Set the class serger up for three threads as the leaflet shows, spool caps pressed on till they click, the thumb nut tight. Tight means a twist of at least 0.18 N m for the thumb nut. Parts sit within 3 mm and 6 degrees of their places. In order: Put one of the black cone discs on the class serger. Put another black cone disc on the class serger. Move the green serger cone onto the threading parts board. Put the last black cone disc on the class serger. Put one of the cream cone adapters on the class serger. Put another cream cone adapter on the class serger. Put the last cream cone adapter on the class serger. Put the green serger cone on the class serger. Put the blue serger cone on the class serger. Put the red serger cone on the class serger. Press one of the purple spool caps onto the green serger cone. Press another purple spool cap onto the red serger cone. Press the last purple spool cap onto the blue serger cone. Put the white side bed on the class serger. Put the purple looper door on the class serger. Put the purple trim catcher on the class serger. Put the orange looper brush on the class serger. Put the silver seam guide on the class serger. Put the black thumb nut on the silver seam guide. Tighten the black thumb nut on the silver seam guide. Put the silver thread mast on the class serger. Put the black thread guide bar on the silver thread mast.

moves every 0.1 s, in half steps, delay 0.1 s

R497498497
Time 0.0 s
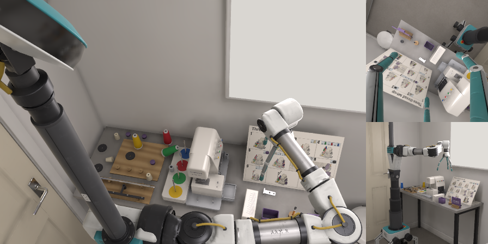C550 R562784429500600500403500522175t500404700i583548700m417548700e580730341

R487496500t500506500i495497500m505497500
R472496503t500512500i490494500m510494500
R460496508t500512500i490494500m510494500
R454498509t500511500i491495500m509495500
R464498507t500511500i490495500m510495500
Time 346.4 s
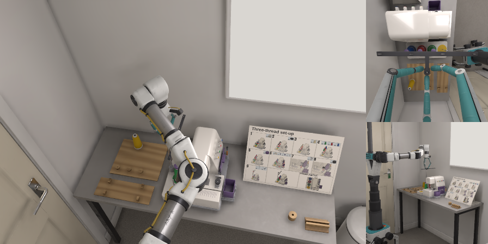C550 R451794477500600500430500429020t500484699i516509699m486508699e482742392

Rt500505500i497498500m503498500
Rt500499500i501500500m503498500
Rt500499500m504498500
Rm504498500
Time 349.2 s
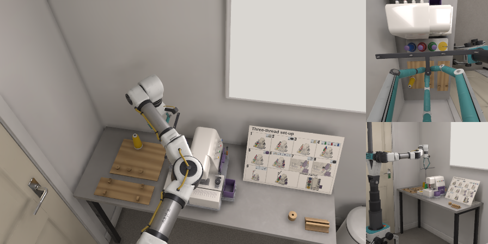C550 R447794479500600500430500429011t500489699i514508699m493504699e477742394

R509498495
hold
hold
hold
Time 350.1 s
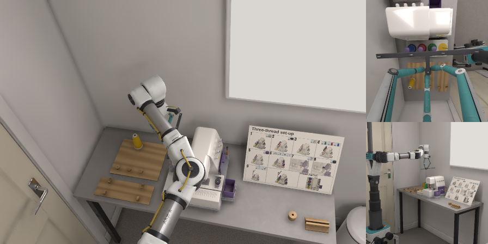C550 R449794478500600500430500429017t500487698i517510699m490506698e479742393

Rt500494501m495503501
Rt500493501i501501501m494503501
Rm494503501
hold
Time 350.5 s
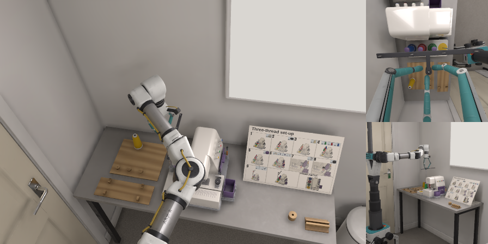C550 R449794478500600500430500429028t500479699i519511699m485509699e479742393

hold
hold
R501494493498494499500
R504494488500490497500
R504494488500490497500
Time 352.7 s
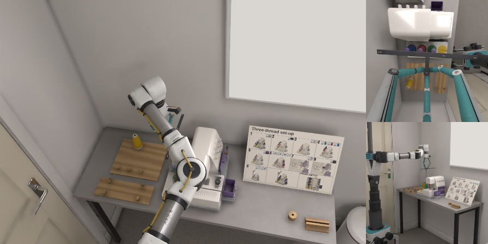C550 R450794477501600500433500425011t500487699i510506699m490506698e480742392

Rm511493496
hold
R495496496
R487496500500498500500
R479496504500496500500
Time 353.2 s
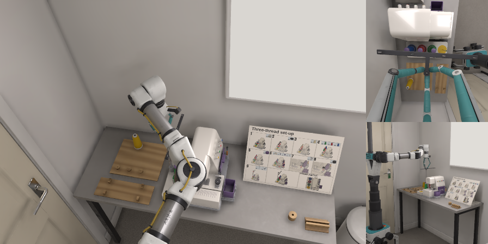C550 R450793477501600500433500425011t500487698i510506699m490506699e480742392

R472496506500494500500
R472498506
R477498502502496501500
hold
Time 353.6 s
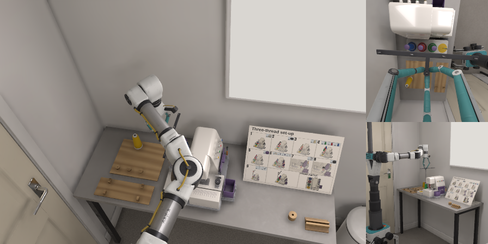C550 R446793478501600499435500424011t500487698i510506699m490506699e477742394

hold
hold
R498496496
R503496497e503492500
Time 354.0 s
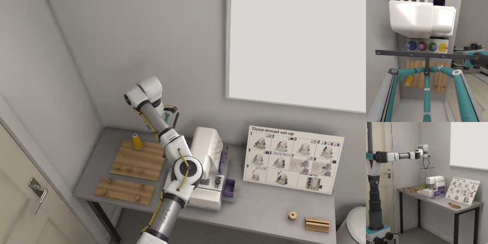C550 R445794478500600500436500423011t500487698i510506699m491506699e477742394

R507496495
R509496495i489491495m510492495
R511496493
R511498493
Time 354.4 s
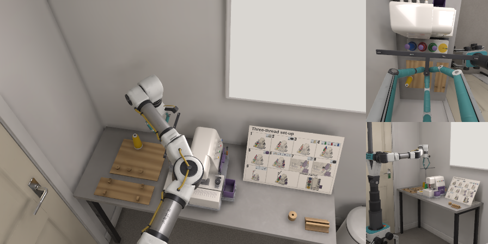C550 R447793478500600500436500423011t500487698i510506699m490506699e478741393

R511498493
R508498493
hold
hold
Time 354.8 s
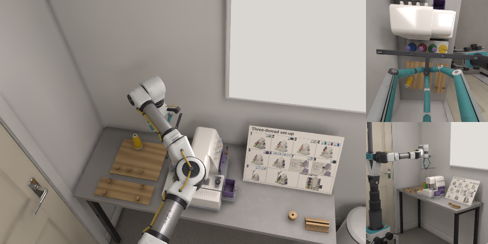C550 R449794477500600500436500423011t500487699i510506699m490505699e480741393

R500498497
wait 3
Rt500496499i503502499m497502499
Rt500497499
Rt500497499
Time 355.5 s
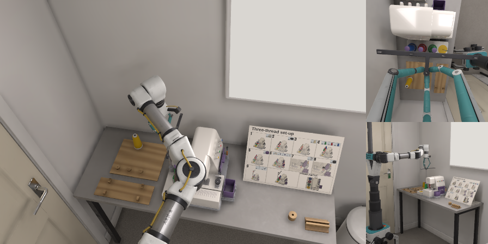C550 R449794477500600500436500423012t500486698i510506699m490506698e480741392

Rt500495500i505503500m496503500
Rt500495501i506503501m494503501
Rt500496502m494503502
hold
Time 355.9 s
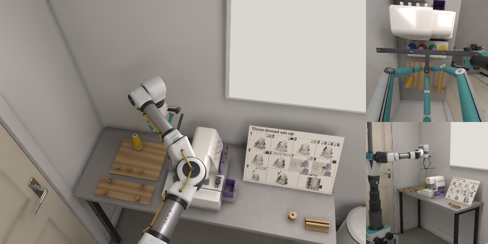C550 R449794477500600500436500423025t500480698i516509698m485509698e480741392

Ri501501501
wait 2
R508496493500504500500
R518496491500508500500
R518496491
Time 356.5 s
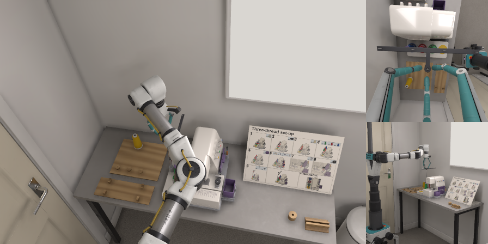C550 R449794477500600500436500424031t500478699i519511700m481511700e480741392

hold
hold
hold
Rt500502500i497498500m503499500
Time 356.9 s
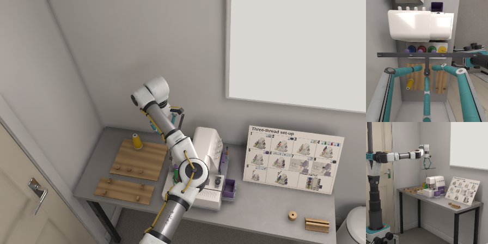C550 R452793477500600500433500426031t500478699i519511700m481511700e482741391

Rt500505500i495497500m504498500
Ri495497500m504498500
Rt500505500i495497500m504497500
Rt500505500i495497500m504497500
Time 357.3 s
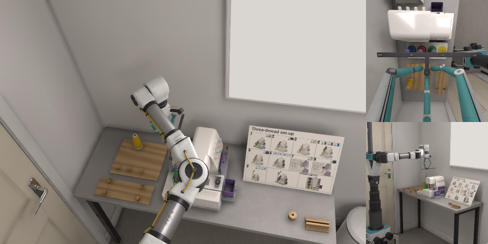C550 R452793477500600500433500426022t500482699i515509700m485509700e482741391

Rt500505500i495497500m504497500
Rt500505500i495497500m505498500
Rt500502499i496498498m503499499
Rt500506498i491495496m508495497
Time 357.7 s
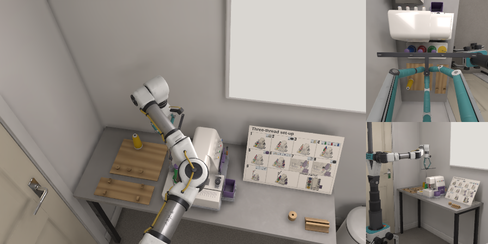C550 R452793477500600500433500426013t500487700i511506701m488507700e482741391

Rt500510496i486492494m513492494
Rt500511496i486491494m514492494
hold
hold
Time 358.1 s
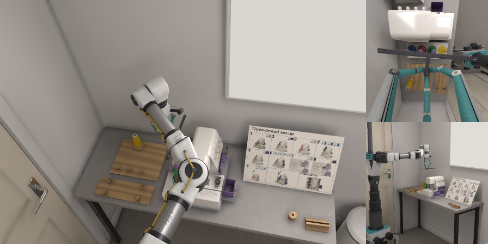C550 R452794477500600500433500426011t500487699i509506700m489506699e482741391

R488496498501498498500
R482496501501496498500
R473498501501492498500
R472498503500492500500
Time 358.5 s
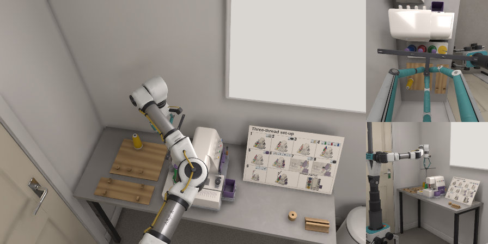C550 R450793477500600500434500425011t500488699i509506699m489506699e481741392

R472498503500492500500
R475498503500492500500i488490494
R480498502
hold
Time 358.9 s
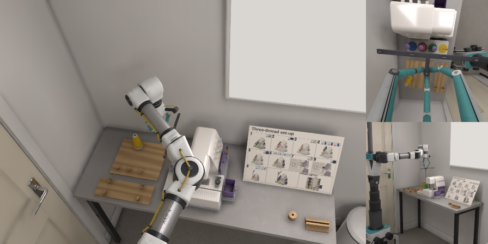C550 R446794478500600500438500422011t500487699i509506699m489506699e478741393

Rm510491495
Ri489490495m507491496
hold
hold
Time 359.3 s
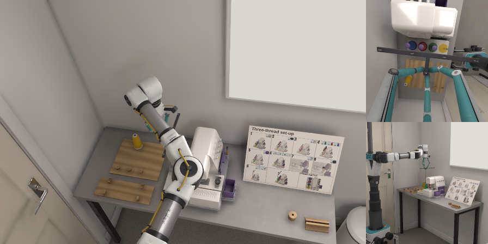C550 R446794478500600500438500421010t500486699i509506699m491506698e478741394

R501496496
R504496495
R508496493i490489495m508491496
R509498495
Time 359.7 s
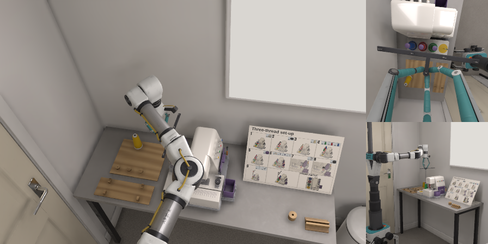C550 R446794478500600500439500421010t500486699i508506699m491506698e478741393

R511498493
R509498495
R509498495
R509498495
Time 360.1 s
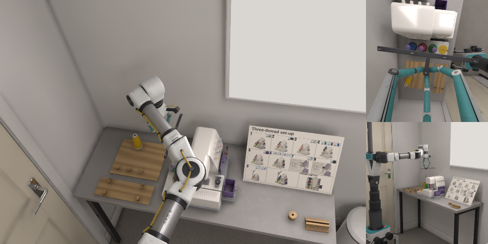C550 R448794477500600500439500421010t500486699i509505699m491505698e479742393

Ri491489495m507491497
hold
hold
hold
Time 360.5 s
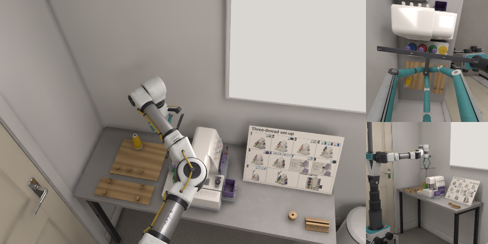C550 R449794477500600500439500421010t500486699i509505699m491505699e480742392

R488498498500498500500
R480498499500496500500
R473498501500494500500
R472498503498494499500
R479498501t500513496i492489496m506491497
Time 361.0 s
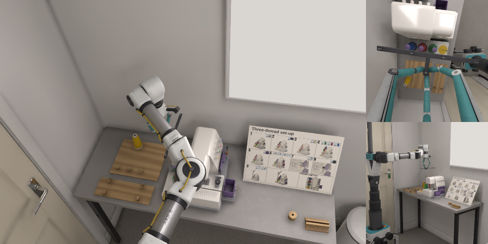C550 R447794477500600500440500420010t500486699i509505699m491505699e479742393

hold
hold
hold
R500498497
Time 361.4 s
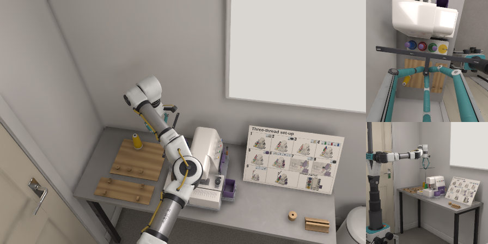C550 R445794478501600499441500419011t500486699i509505699m491505699e477741394

R504498495
R509498495
R512498494
R512498494
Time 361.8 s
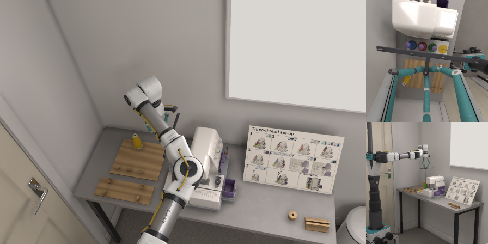C550 R446794477501600500441500419011t500486699i509505699m491505699e478742394

R512498494
hold
hold
Rt500513495m505491497
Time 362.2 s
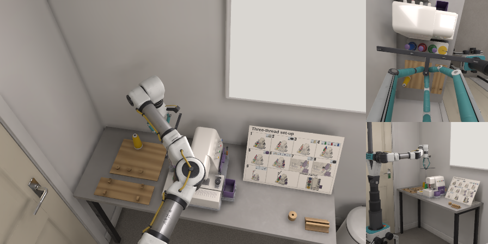C550 R448794477501600499441500419011t500486699i509505699m491505699e479742393

hold
hold
Rt500496500i504502500m497502500
Rm497503500
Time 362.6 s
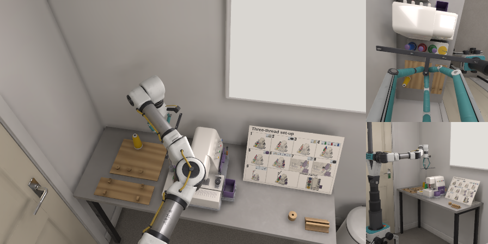C550 R449794477501600499441500419011t500485699i509505699m490504699e479742393

hold
Rt500496500i501501500m499501500
Rt500496500i499500500m501500500
hold
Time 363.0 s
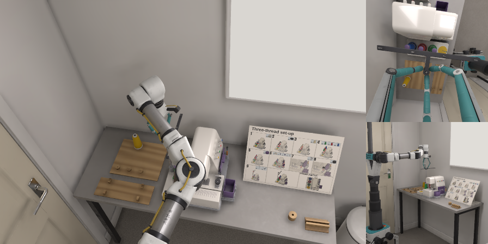C550 R449794477501600499441500419019t500481699i513507699m487507699e479742393

Rm501500501
hold
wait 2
Ri502501500m497502499
hold
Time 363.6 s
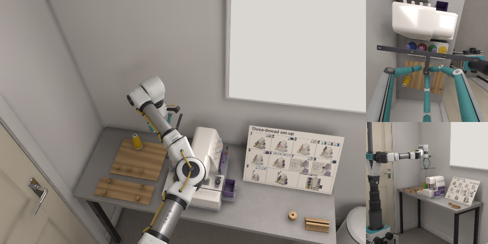C550 R449794477501600499441500419020t500478699i512506699m488507700e479742393

Rm496502500
Rm495503501
hold
Rm497502500
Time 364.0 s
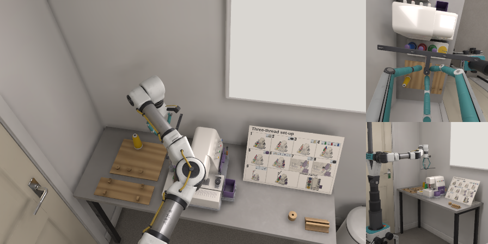C550 R449794477501600499441500419025t500478699i514507699m483510700e479742393

hold
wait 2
Ri504503500
hold
Ri505503500
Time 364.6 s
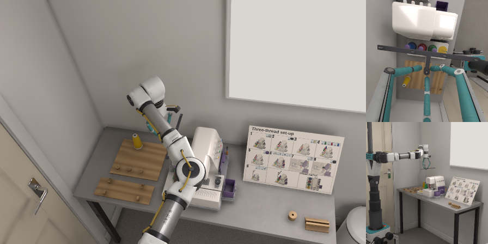C550 R449794477501600499441500419029t500478699i516509699m481511699e479742393

Ri505503500
hold
hold
hold
hold
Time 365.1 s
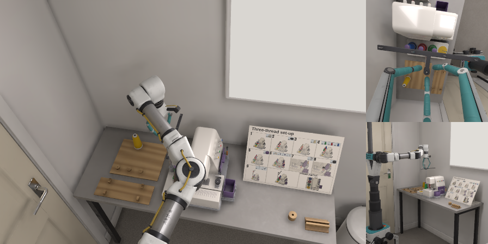C550 R449794477501600499441500419033t500478699i521513699m481511699e479742393

hold
R498476496
R498454496
R497430497e486456501
R495424493e489440494
R495438481e506444487
